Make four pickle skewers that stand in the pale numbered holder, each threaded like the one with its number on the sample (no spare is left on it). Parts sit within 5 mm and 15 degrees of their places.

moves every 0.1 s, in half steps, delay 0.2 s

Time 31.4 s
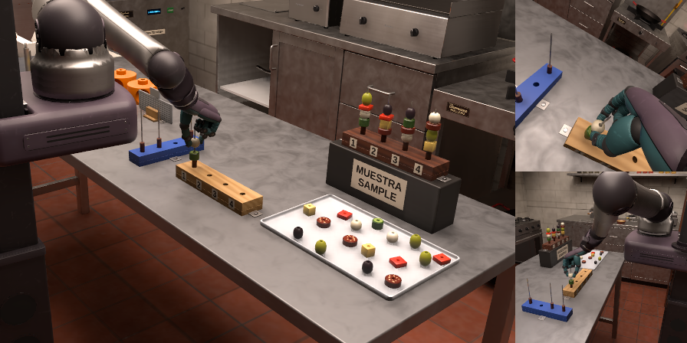C524 R475637605487598516576500565007t515532624i515564625m507545562r490543556l478542551e394547611

hold
hold
hold
Rt500505499i501494499
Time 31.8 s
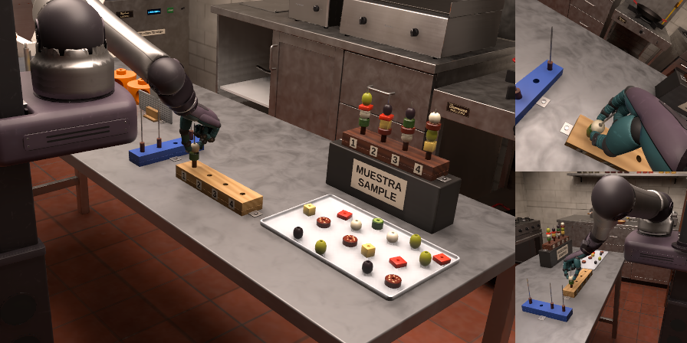C524 R475639605487598516576500564007t515532624i515564625m507545562r490543556l478542551e394548611

R502496496t500502500i500498500
R507492490t500499500i500501500
R515488481t500497500i500503500e516506507
R534480465t500496500i500504500e543512517
R555474448t500501500i500499500e573520527
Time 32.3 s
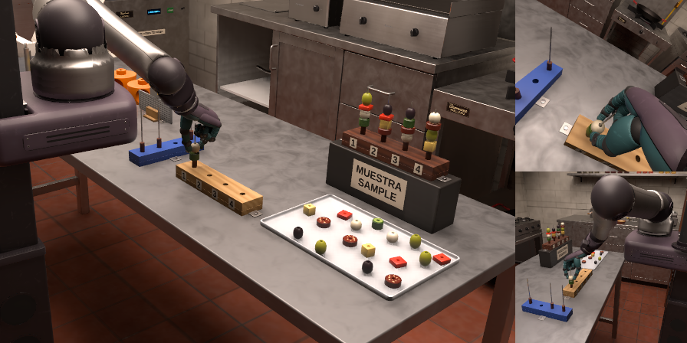C524 R476638604487598516576500564010t515530624i515566625m507545562r490543556l478542551e395548611

R584474437t500494500i500503500m500499504r500498504l501498502e616530535
R608480433500498500500i500503500m500498507r500499504l500499503e649544535
R623490433500496500500t500494500i500504500m500498508r500498507l501498506
R630498432500492500500m499500506
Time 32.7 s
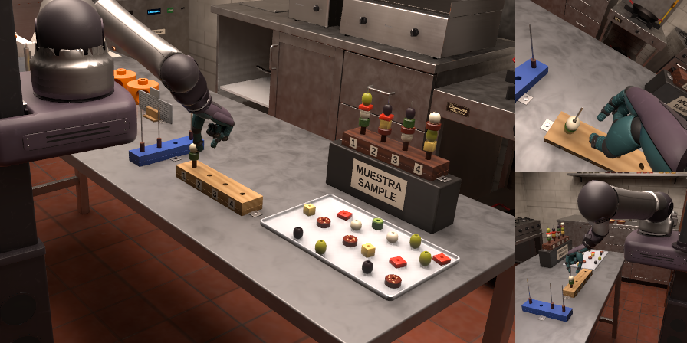C524 R487634596487598516576500565016t515525624i515569625m507544566r490542559l478540553e410553616

R631502430500492500500m499501505r500500503l500500503
R633504431500490500500m500500502r500500502l500500502e676546481
R633506431500490500500m500500502r500500502e666542468
R633508431500490500500e660542454
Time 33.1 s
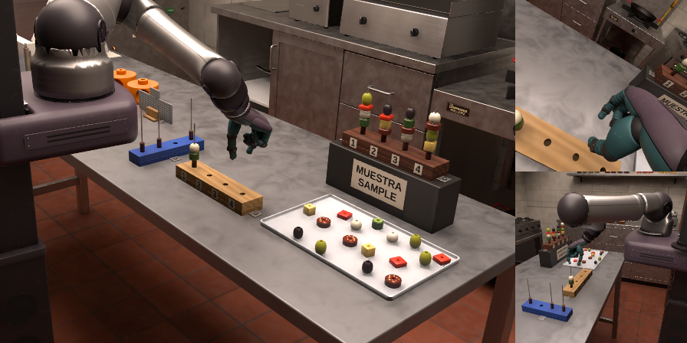C524 R508634586486598515573500568019t515523624i515571625m506543573r490541564l478540558e440560617

R632510433500490500500r500500502l501500501e648540445
R632512433500490500500e642532435
R632518433500490500500e632532428
R629522434501492498500e624528421
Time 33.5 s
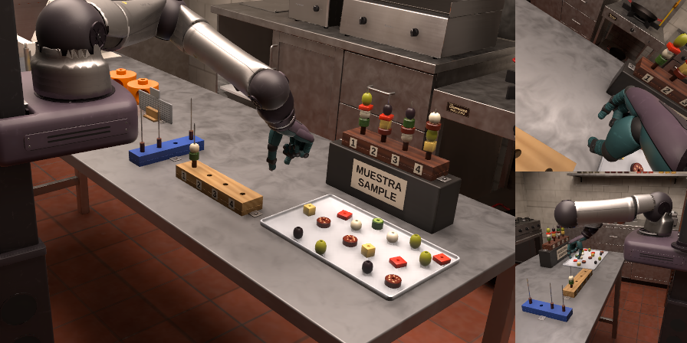C524 R529636575485598514569501572019t515523624i515571625m506543574r490541566l479539559e464567609

R624528436501492498500e613530416
R615534441e597530417
R597538452
R575542462
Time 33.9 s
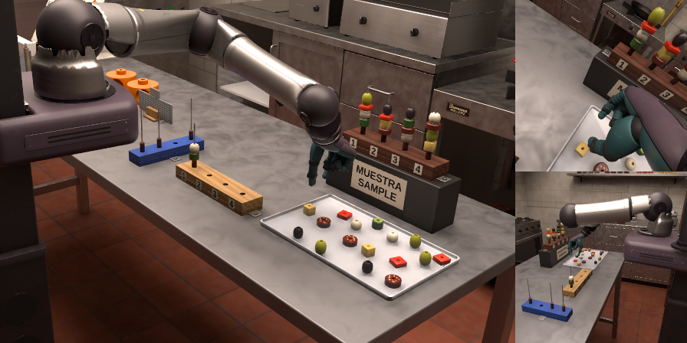C524 R550640565484598513566501575019t515523624i515571625m506543574r490541566l479539559e483571596

R548538476501500498500
R526532486
hold
R503510497
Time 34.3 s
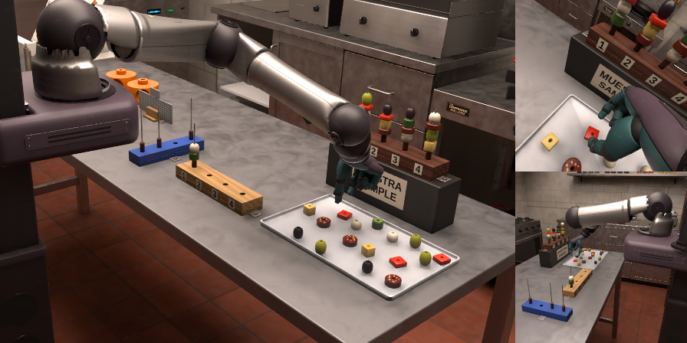C524 R560647560484598514565500576019t515523624i515571625m506543574r490541566l479539559e491575588

hold
hold
hold
hold
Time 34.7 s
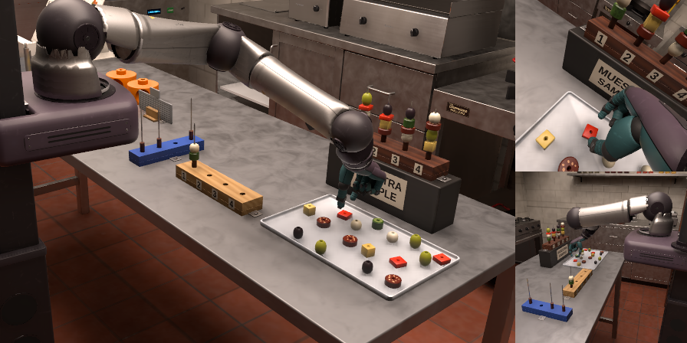C524 R560648560484598514565500576019t515523624i515571625m506543574r490541566l479539559e491575587

hold
hold
R498498499
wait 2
R496506500
R496516500
R496528500e501520494
R498534499e499526493
R498534499
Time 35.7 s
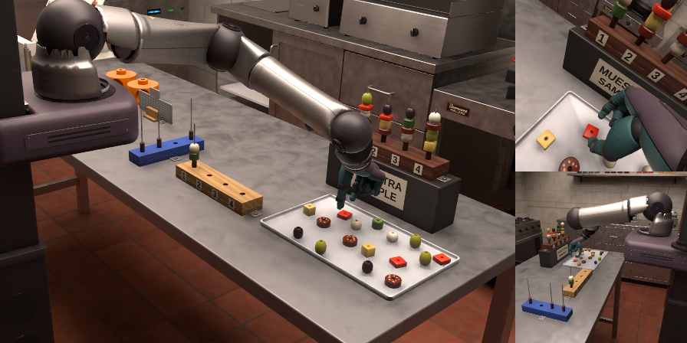C524 R560650560484598514565500576019t515523624i515571625m506543574r490541566l479539559e491576587

R498528499t500505500i500496500
R498520499
R498514499t500505500i500496500
Rt500504500i500496500
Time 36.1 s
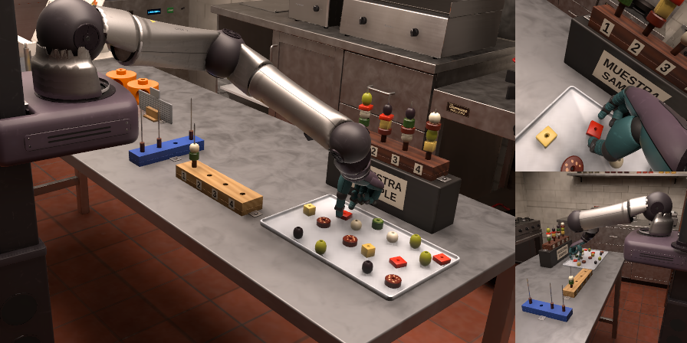C524 R560655561484598514565500576016t515525624i515570625m506543574r490541566l479539559e491579586

Rt500504500i500496500
Rt500504500i500495500
Rt500502499i500498499
Rt500506498i500495498m500500499r500500498l500500499
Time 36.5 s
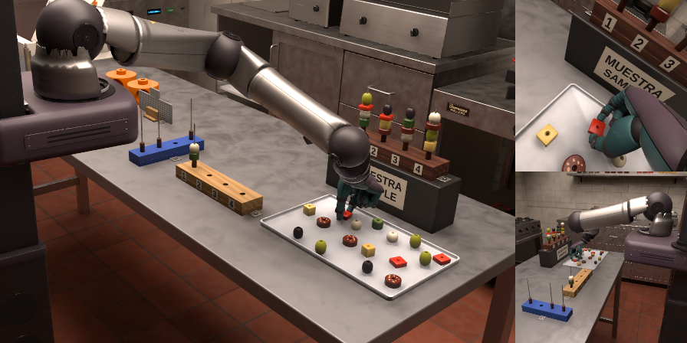C524 R560656560484598513565500576011t515528625i515566626m506543574r490541566l479539559e491580586

R498500499t500509497i501492497m500500497r500500497l500500497
R498490499t500509498i501493498
R498478499m500500497r500500497l501500497
R493454501m500500497r500500497
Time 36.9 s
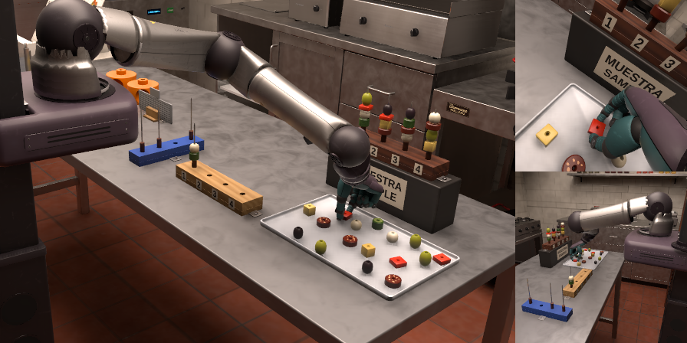C524 R560656560484598513565500576010t515529624i515564625m506543572r490541564l479539558e491580586

R481432507t500507498i500495499m500500497l501501498e490468522
R459420518t500504499i500497500m500500497r500500497l500500498e469462543
R434418534i500498500r500501498l500501498e448462560
R409424546i501497499l500501499e430460571
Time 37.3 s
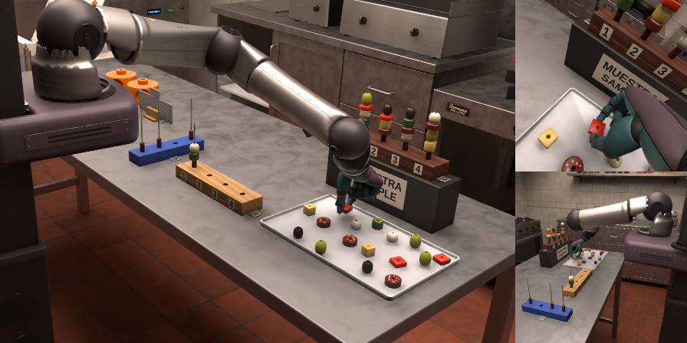C524 R558649561484598514565500576010t515529624i515565625m506544568r490541561l479540555e489575590

R392434554i501495499e411460580
R382442560t501505499i501494498e397462580
R377450562501502503500i500493499m500501499e388462576
R374456563t501507498m500501498r500501499l500500499e380462570
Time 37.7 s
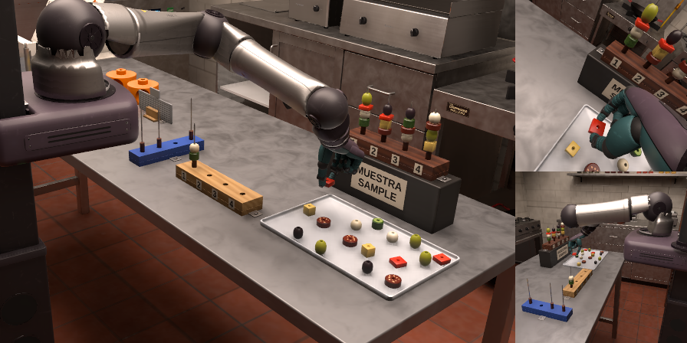C524 R545637569485598513566500575010t515529624i516565625m506543567r490541559l479541553e476569602

R372460563t501508498i501493498m500501498r500501498e372464563
R372462563500502500500m500501498l500501498e364466552
R372462563i501491498r500501498e354462545
R372464563t501508498m500500498e345460535
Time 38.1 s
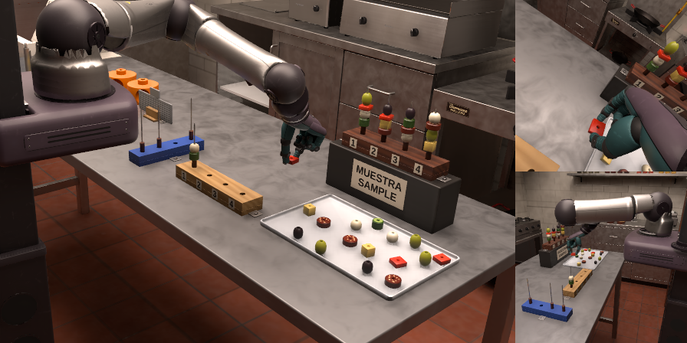C524 R525630579485598514566500575010t515530624i515565625m506545565r490542558l478541553e456563613

R372466563499502502500e335456524
R373466561e328458509
R373468561e323458494
R379472559
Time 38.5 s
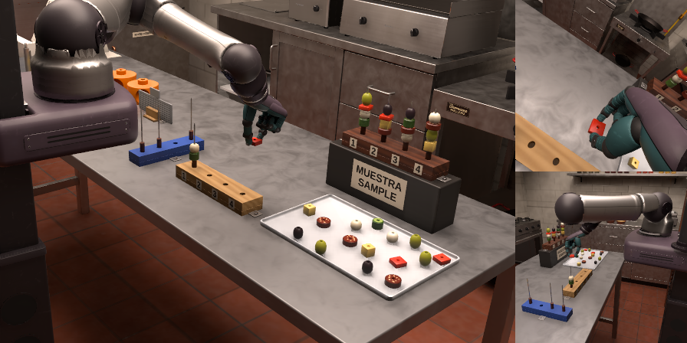C524 R505624590485598514567500574010t515529624i515565625m506545563r490543557l478542551e430556618

R384476557502502501500
R399484548
R416492539e371474456
R439498527t500506499i501494498m500500501
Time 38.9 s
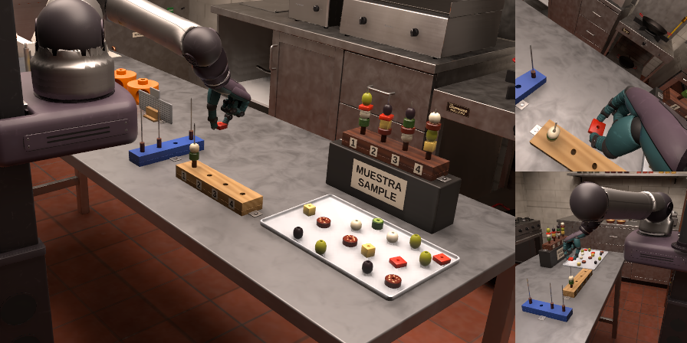C524 R486620600485598514568500573010t515529624i515564625m506545563r490543557l478542551e402549614

R459500518t500504500i501496499m500500502r500499501l500499501
Rm500499503r500499502l501499502
R489500504t500505499m500499503r500499503l501499503
Rm500500503
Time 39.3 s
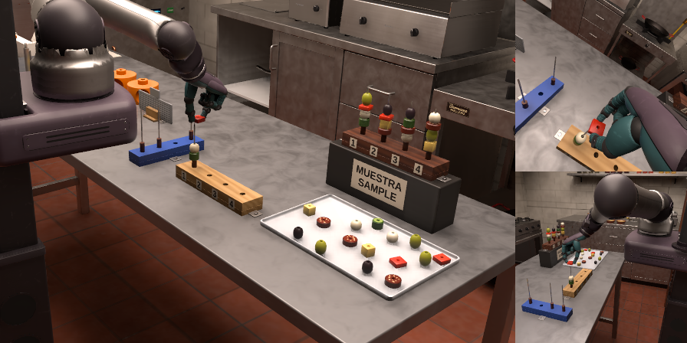C524 R476620605485598514568500573011t515529625i515565625m506545564r490542557l478541552e390547609

hold
hold
hold
hold
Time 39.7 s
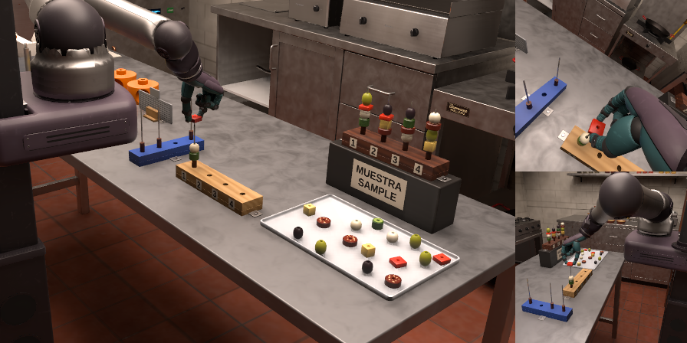C524 R475620605485598514568500573011t515529624i515565625m506544567r490542560l479541554e389547609

hold
R502500496
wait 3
R499502497
R499504497
R499508497
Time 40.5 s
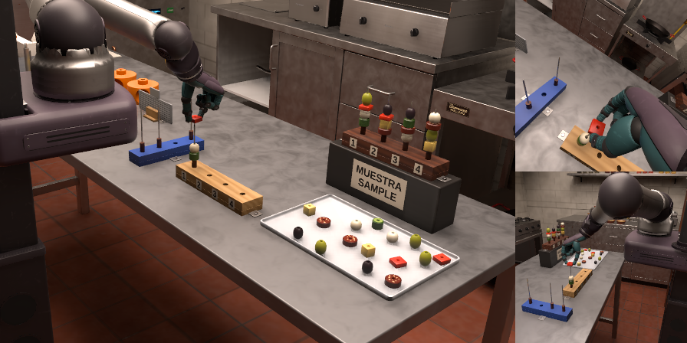C524 R475620605485598514568500573011t515529624i515565625m506544567r490542560l479541554e390547609

R499512497
R499518497
R499524497
R501536498
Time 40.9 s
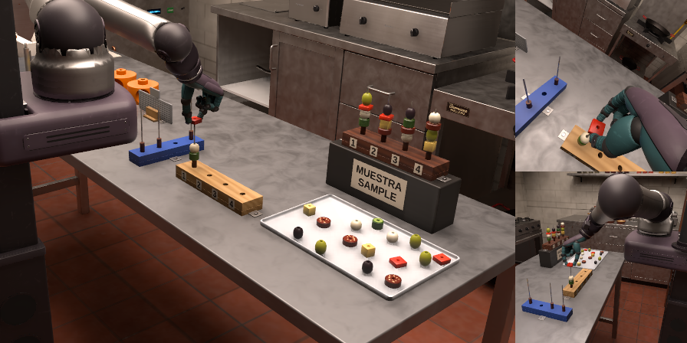C524 R475621605485598514568500573011t515529624i515565625m506544567r490542560l479541554e390548609

R502548496
R502552496e506540507
R500550496e502538505
R499538497e499532502
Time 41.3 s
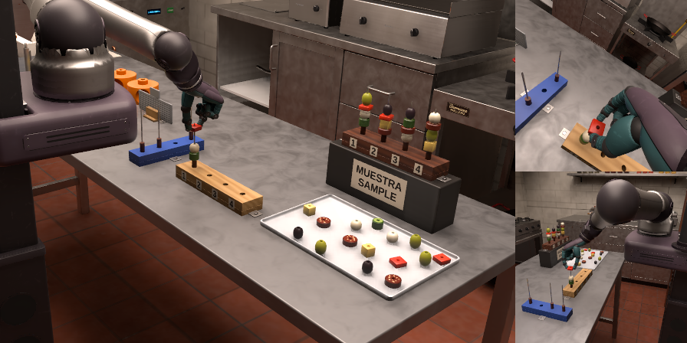C524 R475627605485598514568500573011t515529624i515565625m506544567r490542560l479541554e391553610

R499528497
hold
hold
hold
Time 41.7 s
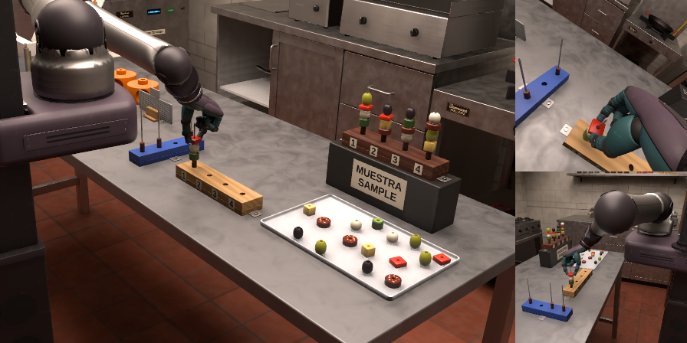C524 R475634605485598514568500573011t515529624i515565625m506544567r490542560l479541554e391557611

hold
Rt500502500i500498500
Rt500499500i500499500
Rt500498500i500502500
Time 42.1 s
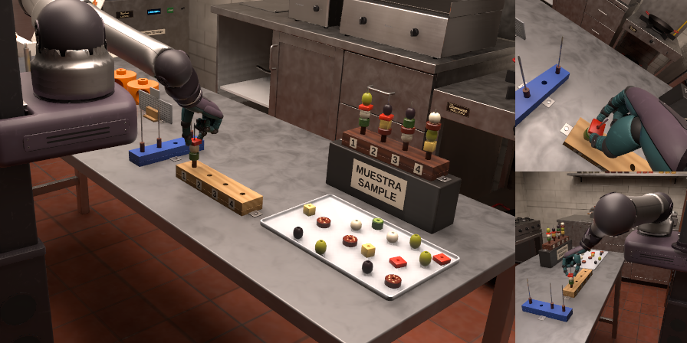C524 R475634605485598514568500573011t515529624i515565625m506544567r490542560l479541554e391557611

Rt500496500i500504500
Rt500493500i500507500m500500502r500499502l500499501
Rt500495500i500505500m500499503r500500502
Rm500498504r500500503l500500502
